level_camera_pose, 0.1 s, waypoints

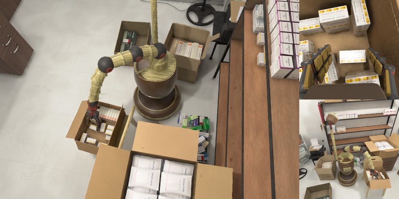R -589 1788 556, -20 87 -46, -92 -1 39, 87. Base. Camera 2323, -5 91 41, 100 5 0
R353947389480587454408499539087 B500500500

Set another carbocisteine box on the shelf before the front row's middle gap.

R353947389480587454408499539090
